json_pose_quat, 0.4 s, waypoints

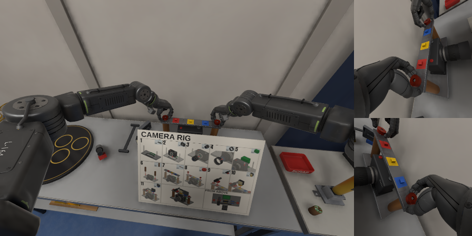R 624 -128 949, -2 -1 -100, 85 52 -2, 30, tips 11 19 104, 20 61 105, 6 62 105, -8 33 51, -18 33 45. L 629 123 951, 0 2 -100, -65 76 1, 33, tips 13 -17 105, 20 -62 105, 5 -62 105, -8 -33 55, -18 -33 49. Base. Camera 136 9 1434, 71 8 -70, 11 -99 0
{"right": {"position": [0.624, -0.128, 0.949], "rotation": [0.004, -0.487, -0.873, 0.011], "gripper": 0.030, "thumb": [0.011, 0.019, 0.104], "index": [0.020, 0.061, 0.105], "middle": [0.006, 0.062, 0.105], "ring": [-0.008, 0.033, 0.051], "little": [-0.018, 0.033, 0.045]}, "left": {"position": [0.629, 0.123, 0.951], "rotation": [0.004, -0.347, 0.938, 0.009], "gripper": 0.033, "thumb": [0.013, -0.017, 0.105], "index": [0.020, -0.062, 0.105], "middle": [0.005, -0.062, 0.105], "ring": [-0.008, -0.033, 0.055], "little": [-0.018, -0.033, 0.049]}, "base": [0.000, 0.000, 0.000]}

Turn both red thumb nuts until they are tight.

{"right": {"position": [0.627, -0.129, 0.950], "rotation": [0.001, -0.125, -0.992, 0.002], "gripper": 0.021, "thumb": [0.012, 0.023, 0.104], "index": [0.020, 0.057, 0.105], "middle": [0.006, 0.056, 0.105], "ring": [-0.008, 0.033, 0.055], "little": [-0.017, 0.033, 0.050]}, "left": {"position": [0.628, 0.120, 0.951], "rotation": [0.000, -0.665, 0.747, 0.002], "gripper": 0.027, "thumb": [0.013, -0.021, 0.105], "index": [0.020, -0.058, 0.105], "middle": [0.005, -0.058, 0.105], "little": [-0.018, -0.033, 0.050]}}
